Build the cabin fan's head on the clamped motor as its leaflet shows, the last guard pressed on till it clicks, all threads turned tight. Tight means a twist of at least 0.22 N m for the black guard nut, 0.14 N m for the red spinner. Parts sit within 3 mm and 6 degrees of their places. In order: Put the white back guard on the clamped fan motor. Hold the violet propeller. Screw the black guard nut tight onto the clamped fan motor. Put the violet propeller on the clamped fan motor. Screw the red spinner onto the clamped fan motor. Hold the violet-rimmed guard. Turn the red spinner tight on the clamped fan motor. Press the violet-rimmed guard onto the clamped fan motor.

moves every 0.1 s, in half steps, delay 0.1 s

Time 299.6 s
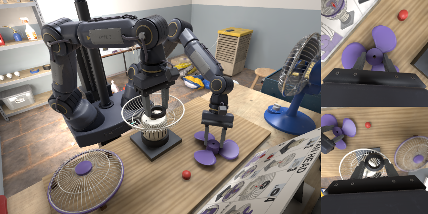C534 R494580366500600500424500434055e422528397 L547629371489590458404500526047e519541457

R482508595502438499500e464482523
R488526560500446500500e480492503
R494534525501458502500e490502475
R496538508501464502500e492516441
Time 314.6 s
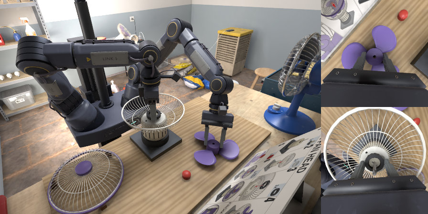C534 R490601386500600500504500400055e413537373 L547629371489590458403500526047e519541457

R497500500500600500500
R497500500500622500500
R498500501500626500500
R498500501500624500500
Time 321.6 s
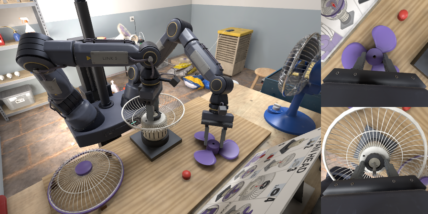C534 R490602386500600500460500408055e413535375 L547629371489590458404500526047e519541456

R498500501500622500500
R498500501500624500500
R498500501500620500500
R498500501500620500500
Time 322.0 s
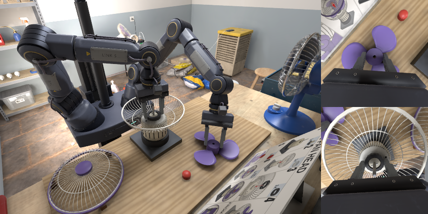C534 R490602386500600500401500484055e413531382 L547629371489590458403500526047e519541456

R498500501500622500500
R498500501500624500500
R498500501500624500500
R498500501500624500500
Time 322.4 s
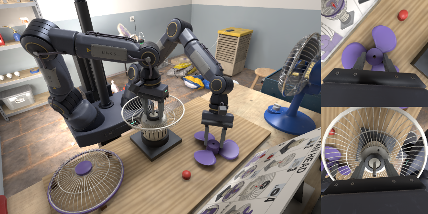C534 R490602386500600500426500567055e413528388 L547629371489590458403500526047e519541456

R498500501500622500500
R498500501502622499500
R498500501502622499500
R498500501500622500500
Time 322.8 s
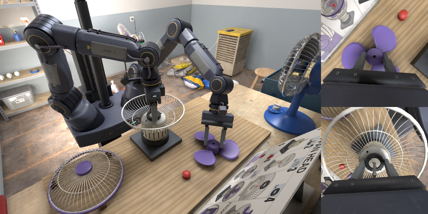C534 R490602386500600500494500600055e413526392 L547629371489590458404500526047e519541456

R498500501500622500500
R498500501502624499500
R498500501502620499500
R498500501502620499500
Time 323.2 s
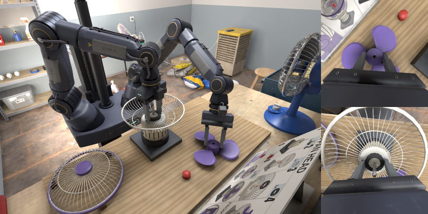C534 R490602386500600500573500568055e414525397 L547629371489590458404500526047e519541456

R498500501502624499500
R498500501502622499500
R498500501502620499500
R498500501499620498500
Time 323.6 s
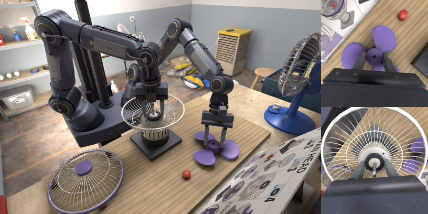C534 R490602386500600500599500486055e416523403 L547629371489590458403500526047e519541456

R498500501499624498500
R500500500500620500500
R500498500500608500500
R498498501499588498500
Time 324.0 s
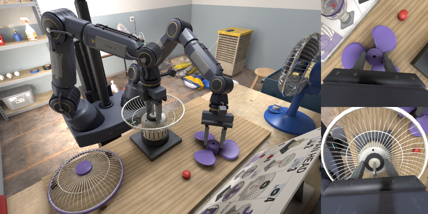C534 R490602386500600500553500415055e418523409 L547629371489590458403500526047e519541456

R498498501499570498500
R498498501500554500500
R498498501500540500500
R498498501499530498500
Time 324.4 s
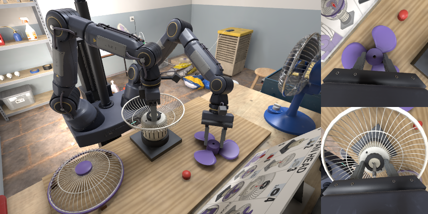C534 R490602386500600500508500400055e419523413 L547629371489590458403500526047e519541456

R498498501499524498500
R498498501499520498500
R498498501500514500500
R498498501500510500500
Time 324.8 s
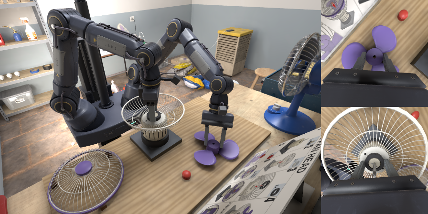C534 R490602386500600500492500400055e420523415 L547629371489590458403500526047e519541456

R498498501500508500500
hold
hold
R497498500499502498513
hold
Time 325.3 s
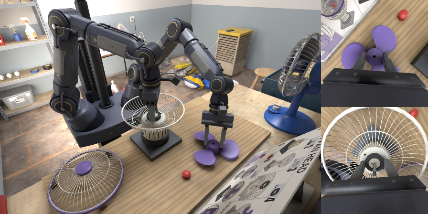C534 R490602386500600500489500401054e420523415 L547629371489590458403500526047e519541457

hold
R498498501500502500500
hold
hold
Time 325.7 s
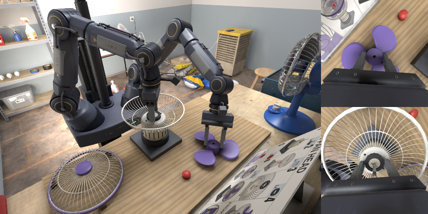C534 R490602386500600500488500401065e420523415 L547629371489590458403500526047e519541457

R497498500 L498496501
R497486500 L498484501
R497466500 L497466500
R496434501 L497434500
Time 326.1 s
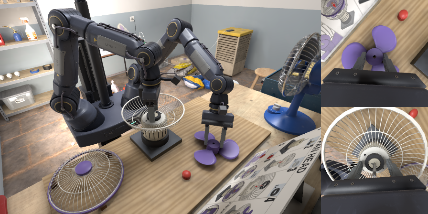C534 R490601386500600500488500401067e420523415 L547628371488590458403500526047e519540457

R496412501500500500509 L497406500
R489410496 L498384501
R476424486500498497500 L497372500
R447450465501494492500 L498368501
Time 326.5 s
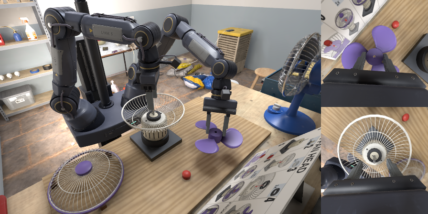C534 R490586386500600500488500401071e416522415 L547611371489590458404500526047e514536460

R419476444501492489500 L493368501
R402502432502490486500 L474380505
R398518427501488484500 L453398511
R395530427501486484500 L420420521
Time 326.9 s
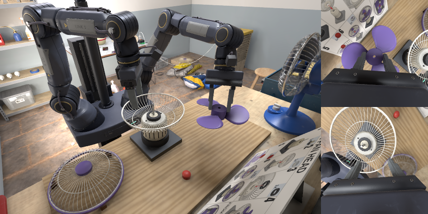C534 R476580376508600501493502400076e401518410 L546585372489590458404500526047e510532462

R398538427501486484500 L392444528
R401544427501488482500 L376468533
R402548429499488483500 L370486535
R406550431499488483500 L373502535
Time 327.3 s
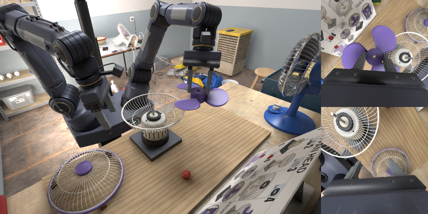C534 R455588360520598504503503400076e381519405 L525572377489590458403500526047e500524473

R411554434499488483500 L377510534
R421558440498490484500 L388520531
R436556451496490485500 L405526528
R462546467497492490500 L437526521
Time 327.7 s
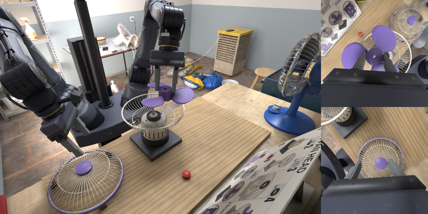C534 R436599346532595506512502401076e373520403 L499574383489590458403500526047e493520485

R482532483498496494500 L466522511
R495516494 L486512505
R498504501499498498500 L495504504
hold
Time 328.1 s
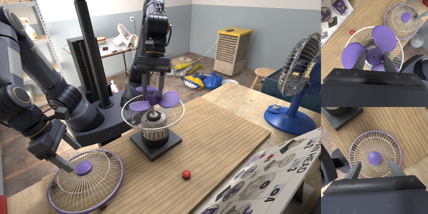C534 R431607341537593506516500401076e376520401 L490579385489590458403500526047e492520488

R500498503500500500500
hold
hold
R501498504
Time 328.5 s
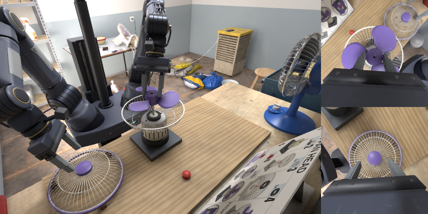C534 R431607341537593506516500401076e376520401 L490579385489590458404500526047e492520488

L501498504
hold
R501498502
hold
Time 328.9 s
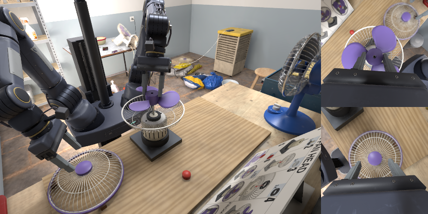C534 R431607341537593506516500401076e376520401 L490579386489590458404500526047e492520488

hold
L498500504496500498500
L498502507494500495500
L496504508494500495500
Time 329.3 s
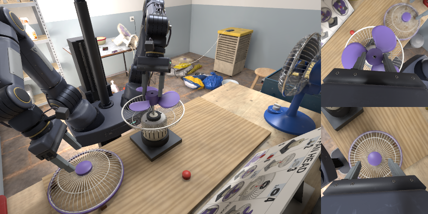C534 R431607341537593506516500401076e376520401 L490579386489590457403501526047e492520489

L496508505495500496500
L500510503
L500510503
L498510504
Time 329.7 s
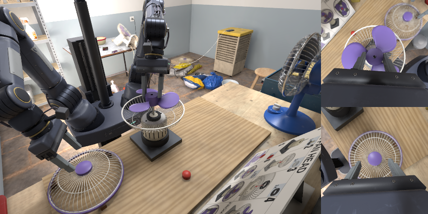C534 R431607341537593506516500401076e376520401 L490581386491589454404504526047e491520491

L498510504
L500510503
L498510504
L498512504
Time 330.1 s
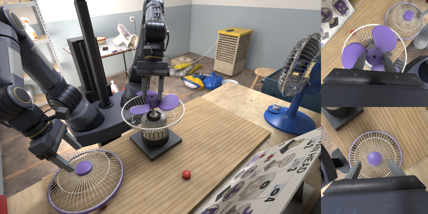C534 R431607341537593506516500401076e376520401 L490584386492588454404504526047e491520491

L500510503501500502500
L500510503505500504500
L501510502506500505500
L500510500505500504500
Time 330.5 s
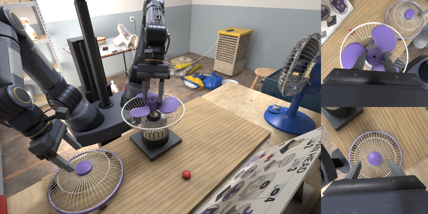C534 R431607341537593506516500401076e376520401 L490586386490589456403502526047e492520490

L500510500
L500510503
L500510503
L500508503
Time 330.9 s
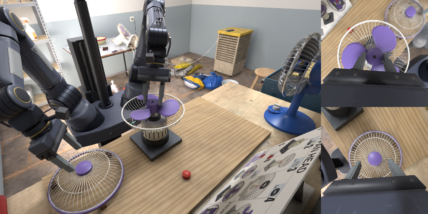C534 R431607341537593506516500401076e376520401 L490589386489590457403501526047e492520488

L500510503
L500510503
L500510503
L500510503
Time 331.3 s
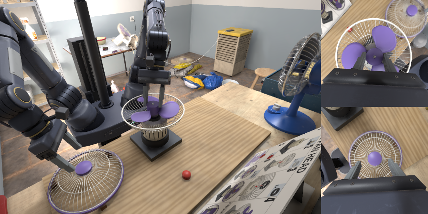C534 R431607341537593506516500401076e376520401 L490591386489590457403501526047e492520487

L498510501
L500506503
hold
L500502503501500502500
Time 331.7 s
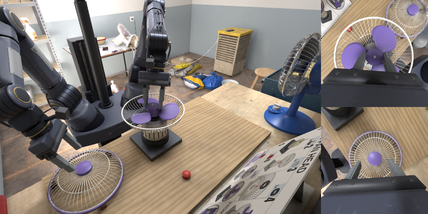C534 R431607341537593506516500401076e376520401 L490593386489590457403501526047e492520487

hold
L500498503500500500500
hold
hold
hold
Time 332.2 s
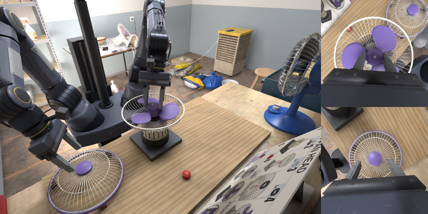C534 R431607341537593506516500401076e376520401 L490593386489590457403501526047e492520487

hold
L498498501500500500519
hold
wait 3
L500500503
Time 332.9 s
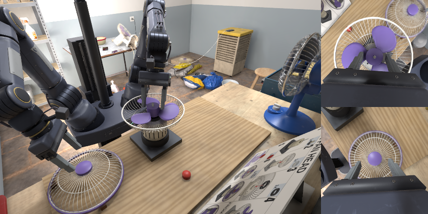C534 R431607341537593506516500401076e376520401 L490593386489590457403500526066e492520487

L502494506
L503482513
L507466515502500499486
L517452512502504499500
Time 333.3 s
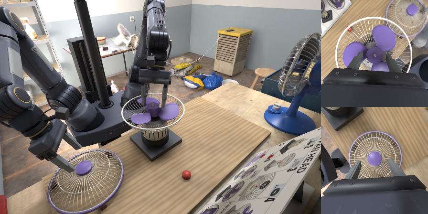C534 R431607341537593506516500401076e376520401 L491590387489590457403501526066e492520488

L541452494504510495500
L570464463509520488500
L591482437512530483500
L598500421513538480500
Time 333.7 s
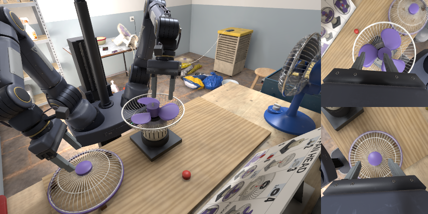C534 R431607341537593506516500401076e376520401 L504582381490593464408506539052e495521479

L598518414513542480500
L590534410514542482500
L576550408517544482500
L557568408515544483500
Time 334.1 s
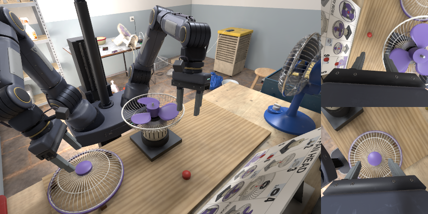C534 R431607341537593506516500401076e376520401 L522587365493597475423510563052e501529457

L536590412516544485500
L505606425516544488500
L477608444516544488500
L456602463515544491500
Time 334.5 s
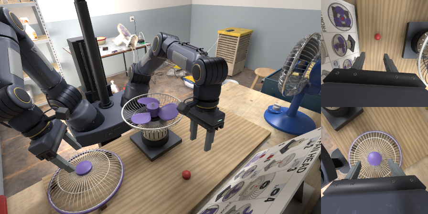C534 R431607341537593506516500401076e376520401 L527606347496599490449507586052e504549430

L451582480514536492500
L463558491509526495500
L478530497505514496500
L491512502502506499500
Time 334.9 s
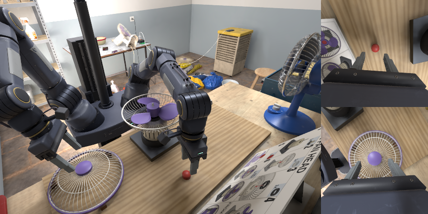C534 R431607341537593506516500401076e375520401 L519622343500600500471500596052e500559420

R500498503
L500498503
hold
R500502503 L498502504
R502510503 L498510504
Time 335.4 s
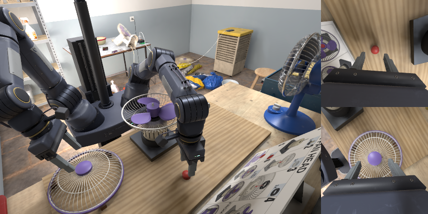C534 R431607341537593506516500401076e376520401 L518623343500600500472500596052e499559419

R506522505 L501522504
R509534505 L501536504
R509538505 L501540504
R509534505500502500500 L500536503
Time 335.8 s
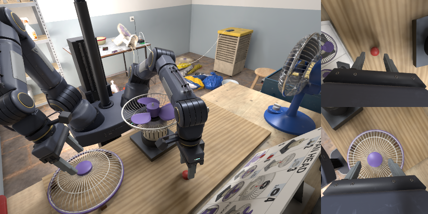C534 R432612341537593506516500401076e378520399 L518628343500600500472500596052e500560419

R509526505 L500528503
R508516504 L500520503
R505510504 L500512503
L500504503
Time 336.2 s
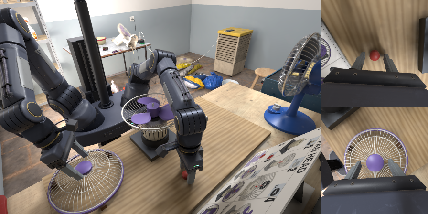C534 R434618342537593506515500401076e383520397 L518634343500600500472500596052e500561418

hold
hold
R500498503500500500460 L500498503498500501460
R500498503500500500460 L500498503498500501460
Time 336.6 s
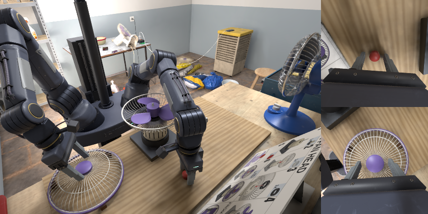C534 R434618342537593506515500401076e383521397 L518635343500600500472500596052e500561418

R500498503500500500460 L500498503500500500460
hold
hold
L500498503500500500460
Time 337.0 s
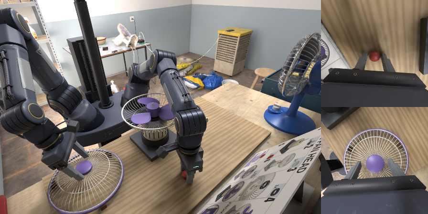C534 R434618342537593506515501401076e383521397 L518635343500600500472500596034e500561418

hold
R500498503498500501460
R500498503498500501460
R500500503500500500490
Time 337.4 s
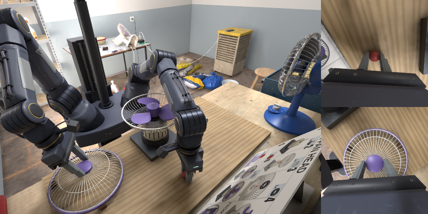C534 R434618342537593506515500401051e383521397 L518635343500600500472500596028e500561418

R500500503500500500490
R500498503499500498490
hold
hold
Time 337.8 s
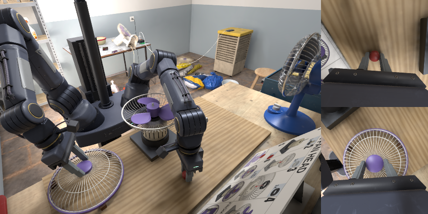C534 R434618342537593506515500401051e383521397 L518635343500600500472500596028e500561418

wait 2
L505486504500494500500
L514472505500488500500
L534452511500478500500
L552434518500468500500
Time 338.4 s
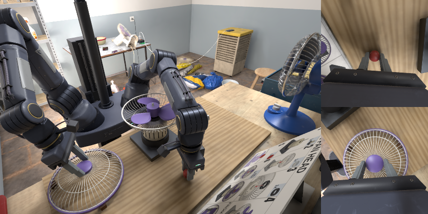C534 R434618342538592506515500401051e383521397 L519632343500600500468500595028e500561419

L553406530500458500500
L538388539500456500500
L510376548500454500500
L480380556500454500500
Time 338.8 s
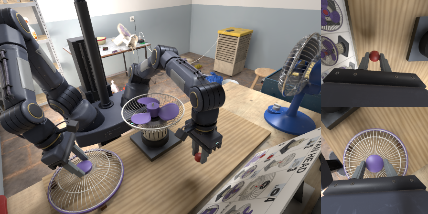C534 R434618342538593506515500401051e383521397 L529614348500600500443500582028e502556423

L452388560500454500500e480422559
L435398563500454500500
L421416564502456499500
L408428571503454500500
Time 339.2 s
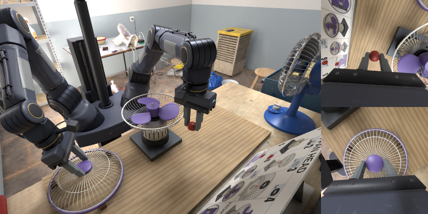C534 R434618342538593506515500401051e383520397 L519588362500600499417501555028e495536439

L402448576501454502500
L401468581500454500500
L411496584500458500500
L429520578501462502500
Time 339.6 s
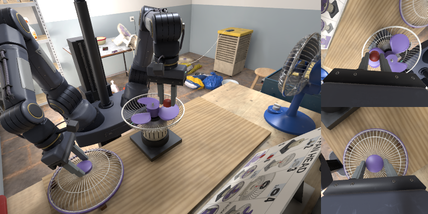C534 R434618342538592506515500401051e383520397 L499579377501600499403501525028e487523458

L456528554501472502500
L478526530501484502500
L491516515500492500500
hold
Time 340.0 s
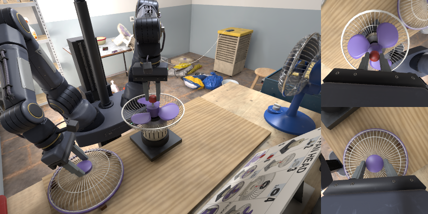C534 R434618342537593506515500401051e383521397 L491584387500600500400500509028e486521465

hold
hold
L501500502
L501502502
L501506502
